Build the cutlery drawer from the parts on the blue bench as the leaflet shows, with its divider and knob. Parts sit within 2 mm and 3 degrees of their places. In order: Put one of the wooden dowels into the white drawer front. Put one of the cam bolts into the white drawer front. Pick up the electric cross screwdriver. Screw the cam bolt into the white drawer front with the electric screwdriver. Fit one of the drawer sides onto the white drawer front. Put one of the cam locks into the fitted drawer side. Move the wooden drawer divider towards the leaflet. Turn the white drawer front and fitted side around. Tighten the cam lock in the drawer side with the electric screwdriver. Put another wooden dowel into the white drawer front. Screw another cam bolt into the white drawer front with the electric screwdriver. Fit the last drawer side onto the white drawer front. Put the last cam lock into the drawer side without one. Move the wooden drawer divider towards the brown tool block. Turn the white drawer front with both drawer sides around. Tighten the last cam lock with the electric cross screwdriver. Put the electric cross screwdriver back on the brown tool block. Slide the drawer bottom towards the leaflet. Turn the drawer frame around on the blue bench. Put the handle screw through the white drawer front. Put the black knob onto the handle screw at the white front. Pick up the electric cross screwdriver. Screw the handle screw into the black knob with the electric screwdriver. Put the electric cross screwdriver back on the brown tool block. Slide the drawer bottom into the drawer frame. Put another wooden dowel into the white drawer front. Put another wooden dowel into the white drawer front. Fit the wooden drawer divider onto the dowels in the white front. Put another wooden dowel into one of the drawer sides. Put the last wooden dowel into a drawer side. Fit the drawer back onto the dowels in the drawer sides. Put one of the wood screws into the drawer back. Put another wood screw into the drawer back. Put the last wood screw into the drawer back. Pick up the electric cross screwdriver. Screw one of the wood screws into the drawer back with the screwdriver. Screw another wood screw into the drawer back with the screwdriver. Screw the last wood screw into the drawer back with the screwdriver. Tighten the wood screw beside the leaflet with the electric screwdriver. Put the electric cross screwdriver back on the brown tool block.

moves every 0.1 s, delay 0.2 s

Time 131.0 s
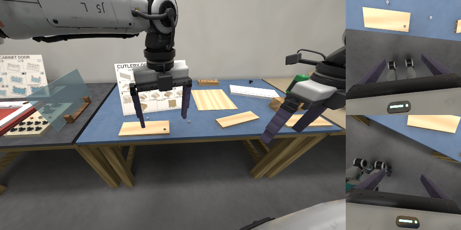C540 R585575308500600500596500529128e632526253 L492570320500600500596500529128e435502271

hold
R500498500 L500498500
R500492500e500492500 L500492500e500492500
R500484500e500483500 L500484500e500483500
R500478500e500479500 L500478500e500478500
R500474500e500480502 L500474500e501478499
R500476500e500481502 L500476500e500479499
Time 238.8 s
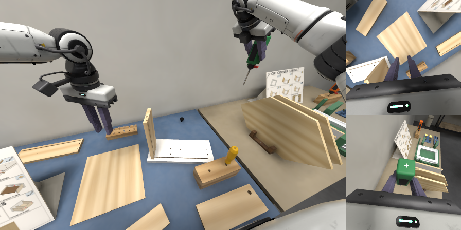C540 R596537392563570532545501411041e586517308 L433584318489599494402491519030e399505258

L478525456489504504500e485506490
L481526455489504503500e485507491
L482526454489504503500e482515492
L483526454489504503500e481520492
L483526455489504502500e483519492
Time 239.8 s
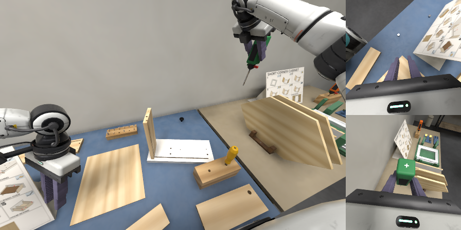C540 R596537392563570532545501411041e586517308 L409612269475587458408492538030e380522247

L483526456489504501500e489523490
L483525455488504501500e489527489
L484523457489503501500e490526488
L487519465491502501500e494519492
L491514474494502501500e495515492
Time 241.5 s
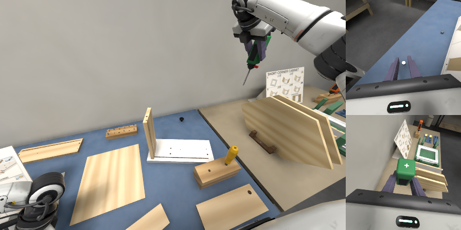C540 R596537392563570532545501411041e586517308 L396637234467571437412500547030e372545238

L499510498e501506501
L499505499
hold
hold
L500500500500500500470
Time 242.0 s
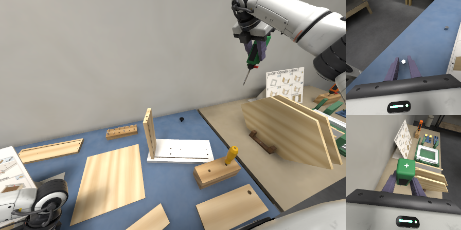C540 R596537392563570532545501411041e586517308 L396642233467571438412500547030e372548238

hold
hold
hold
hold
hold
hold
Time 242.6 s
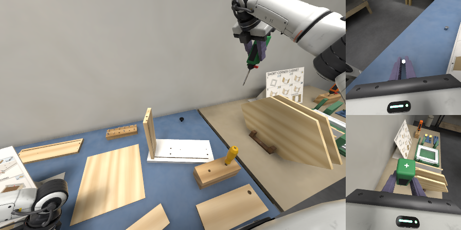C540 R596537392563570532545501411041e586517308 L396642233467571438412500547013e372548238

hold
L500494500
L500488500
L500486500
L501487501500501499500
L507493510501502494500
L513499521502503489500
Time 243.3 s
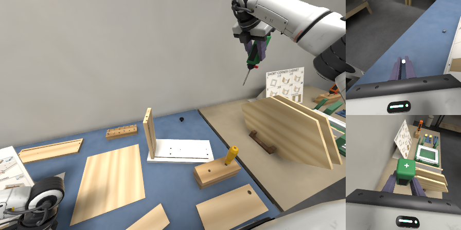C540 R596537392563570532545501411041e586517308 L396637233467571438412500548013e371545236

L517502528503504485500
L519502530504505484500
L519502531505506484500
L519502531505506484500
L520502531506506484500
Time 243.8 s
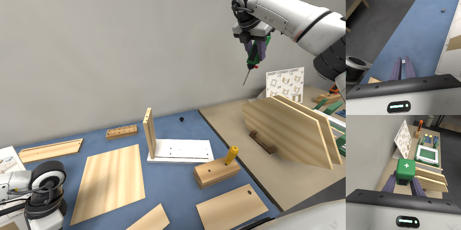C540 R596537392563570532545501411041e586517308 L405637247482581445419520555013e372544238

L520501532507507484500
L519501532507507484500
L519501531507507485500e503500506
L520501531508507485500
L520501532509507486500
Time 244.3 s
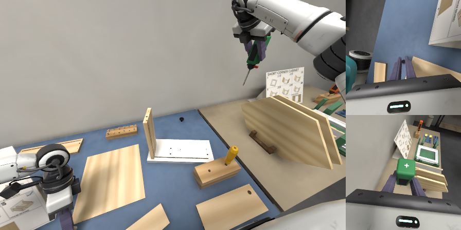C540 R596537392563570532545501411041e586517308 L416638265501589455436535568013e373545241

L519501531509507486500
L519500532510507486500
L520500532510507486500
L520500532510507487500
L519500532511507488500
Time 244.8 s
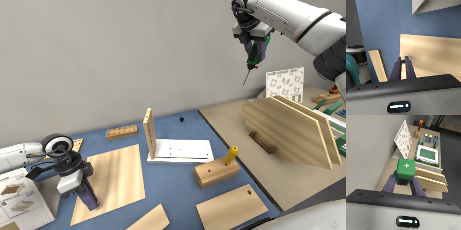C540 R596537392563570532545501411041e586517308 L427638282521593469456537582013e375548244

L519500532512507488500
L519500532512508488500
L519500532512507488500
L520499532513507489500
L519499532513507490500e506508507
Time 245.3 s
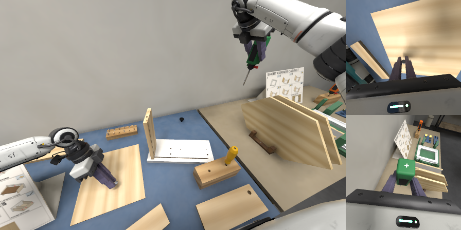C540 R596537392563570532545501411041e586517308 L438638300539591484477527594013e378554248

L519499532513507490500e507507508
L519499533514506490500e507511506
L519499532515506491500
L519499532515506491500
L519500532515506491500
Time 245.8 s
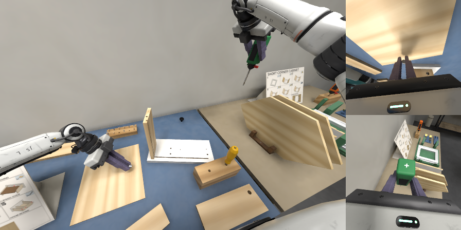C540 R596537392563570532545501411041e586517308 L449637318555584500493505600013e382559252

L518501532515505492500
L518501532516505493500
L518500531516505493500
L516500528514504494500
L513501524512502495500
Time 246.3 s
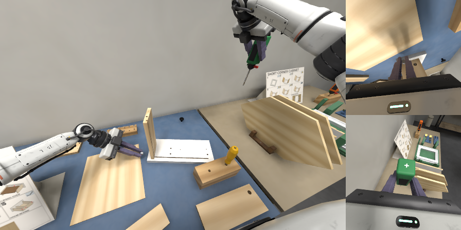C540 R596537392563570532545501411041e586517308 L460637335568572515503477597013e390569257

L508500514507501497500
L502500504
L500500500501500500500
hold
hold
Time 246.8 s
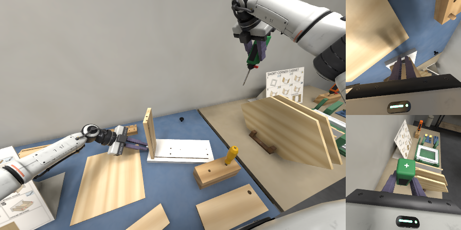C540 R596537392563570532545501411041e586517308 L464638342572566521504465594013e394573258

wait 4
L500498500
hold
hold
hold
L506499503
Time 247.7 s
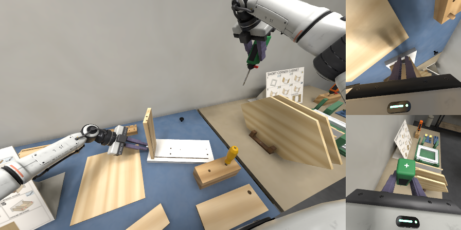C540 R596537392563570532545501411041e586517308 L464637342572566521504465594013e394573258

L513498506
L513497505
L509498503
L506499501
L505500500
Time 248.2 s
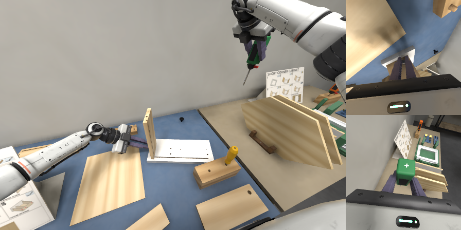C540 R596537392563570532545501411041e586517308 L468636344572566521504465594013e396572261

hold
L502499500
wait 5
L501499500500500499513
hold
hold
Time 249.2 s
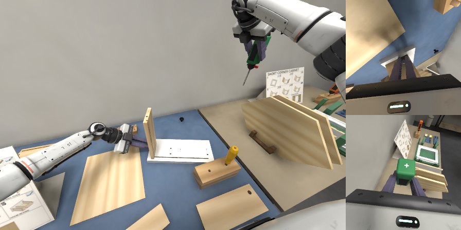C540 R596537392563570532545501411041e586517308 L470637344572566521504465594013e397573261

hold
L493499498500500501500
L482495496499499501500
L481492489496498504540
L489490479492497508540
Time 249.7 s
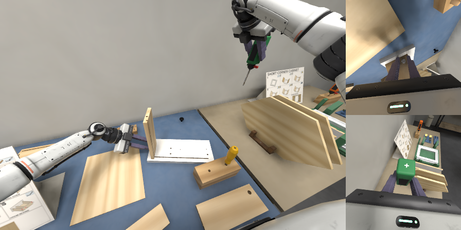C540 R596537392563570532545501411041e586517308 L468636344572567521504466594026e395572260

L497490473489497512540
L500491470488496513524
L501491470487495514500e495467505
L501491470488495514500e499467507
L502490470488495514500
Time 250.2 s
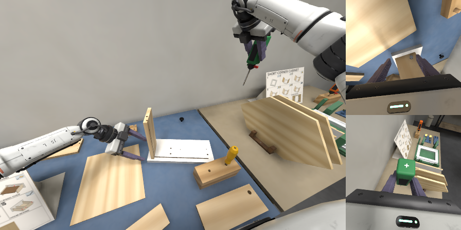C540 R596537392563570532545500411041e586517308 L464631331556581513502483598090e388557259

L502490469488495514500
L501490470489495514500
L501490470490494515500
L501490470490494515500
L501490470491494515500
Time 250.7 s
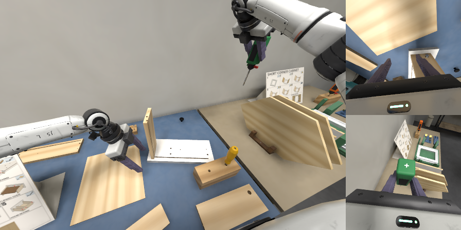C540 R596537392563570532545500411041e586517308 L464625315531595500493502600090e392542264

L501492470491494515500
L501496470492494516500
L501501469492494516500e524486514
L501505469493493516500e526488514
L501507469493493516500
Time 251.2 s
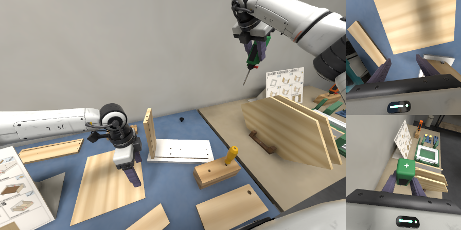C540 R596537392563570532545500411041e586517308 L465622298503599487479514597090e402533271

L501508469494494516500
L501509470494494517500
L501508470495494517500
L501508470496494517500
L502508469496495517500
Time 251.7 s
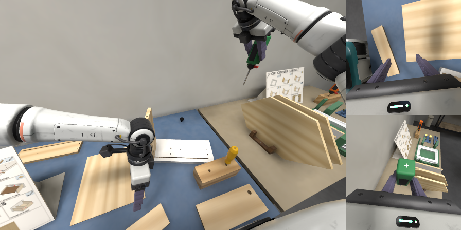C540 R596537392563570532545501411041e586517308 L465626281474593474462515591090e419532278

L502507470496495517500
L502507470497495517500
L502507472498495516500
L501506474498496515500
L501503481498497511500e519517502
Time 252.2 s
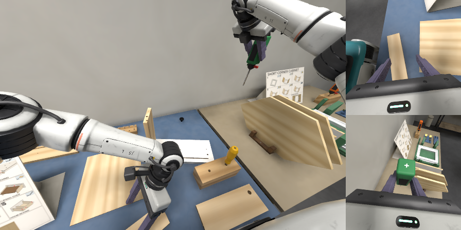C540 R596537392563570532545500411041e586517308 L466630266451580466450507587090e435537282

L501501492499499505500
hold
hold
hold
hold
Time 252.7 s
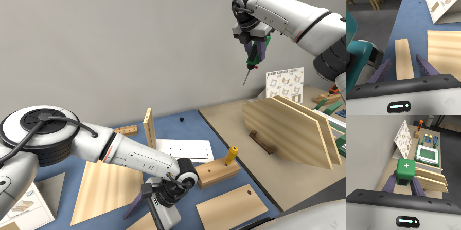C540 R596538392563570532545500411041e586517308 L466632258440571462446500584090e443543283

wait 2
L498510497
L495520495e494519499
L494523495e493525499
L495521495e493521498
L496516496e498512499
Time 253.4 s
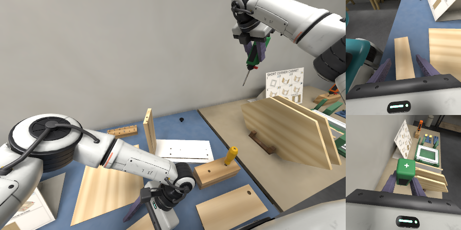C540 R596538392563570532545501411041e586517308 L465638257440571462446500584090e442550282

L497510498e498506499
L499505498e500502500
Le500499500
hold
L500500500500500499460
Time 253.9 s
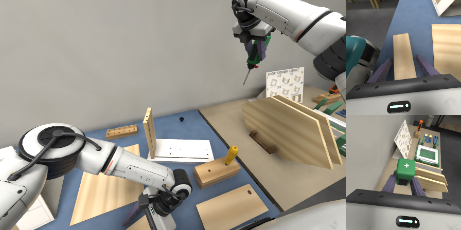C540 R596537392563570532545501411041e586517308 L463643256440571462446500584090e441553282

L500501500500500499460
L500500500500500500460
L500500500500500500460
L500500500500500500460
L500500500500500500490
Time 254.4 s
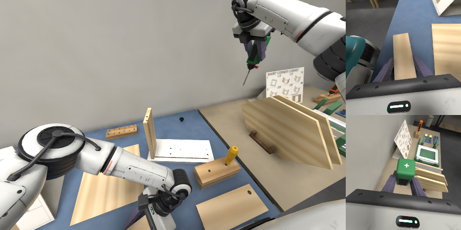C540 R596537392563570532545501411041e586517308 L463643256441571462446500584068e441553282

L500500500500500500490
L500500500500500500490
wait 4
L500489500
L499479499
L493476497
L484479495
L470487490
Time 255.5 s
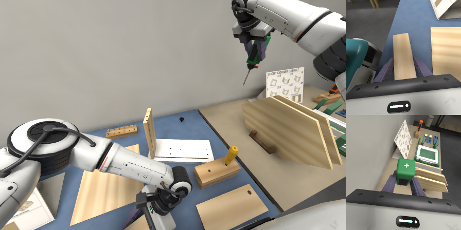C540 R596537392563570532545501411041e586517308 L462636255441571462446500584068e438548282

L458495486
L452499484
L451499484
L451499484
L451498484
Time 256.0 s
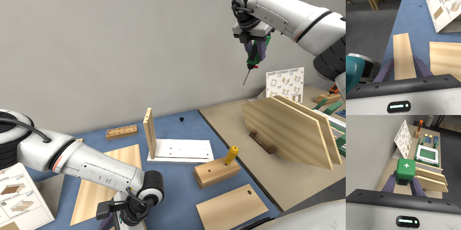C540 R596537392563570532545501411041e586517308 L440633248441571462446500584068e418542279

L451498484e457494478
L451499484e451500471
L451499484e451506464
L451499484e454501460
L451499484e456502453
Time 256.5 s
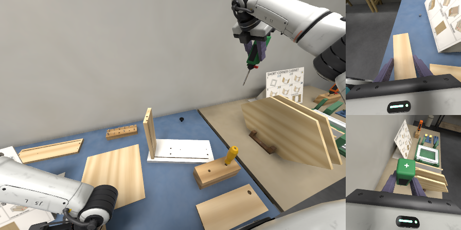C540 R596537392563570532545500411041e586517308 L413633240441571462446500584068e392539265

L452498484e458503446
L451498484e460505436
L451499484e465510428
L451499484e473512424
Re500500500 L452499485e484511426
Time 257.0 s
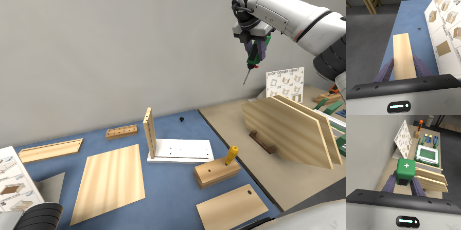C540 R596537392563570532545500411041e586517308 L386632231442572462446501584068e369541231

L460498488e493508442
L471498491e499506460
L484498496
hold
hold
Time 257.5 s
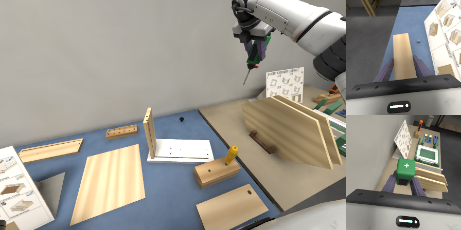C540 R596537392563570532545501411041e586517308 L368632225441571462446500584068e364545203

hold
L500510500
L500519500e501509510
L500522500e501511511
L500521501501500500500e501510509
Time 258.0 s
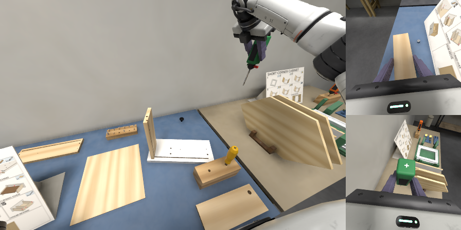C540 R596537392563570532545501411041e586517308 L368636226441571462446500584068e364547206

L500515501e501509504
L500509500
hold
hold
L500501500500500500520
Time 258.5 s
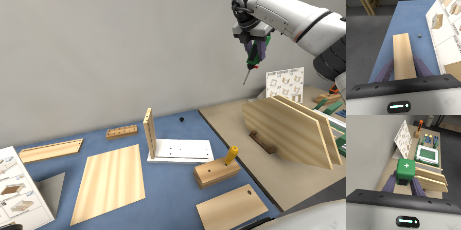C540 R596537392563570532545501411041e586517308 L367643226440571462446500584068e365551209

hold
hold
hold
hold
hold
L501498500
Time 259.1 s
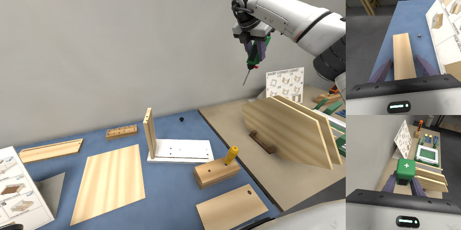C540 R596537392563570532545501411041e586517308 L368644226440571462446500584088e365551209

L503488502
L506478504500500500460
L510474507501499500460
L513473510503498500460
L521473518506497499500
L530474525509495497500
